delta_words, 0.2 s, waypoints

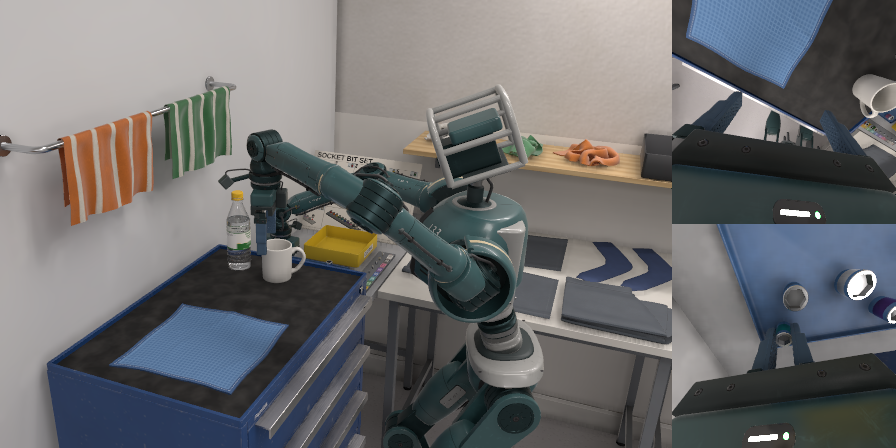R -154 946 1936, 0 100 -1, 93 0 -37, 20. L -139 588 1371, 0 100 0, 7 0 100, 110. Base. Camera 973, 1 37 93, 100 -2 0

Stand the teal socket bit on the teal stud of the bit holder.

R up 9 close 20 B500500500
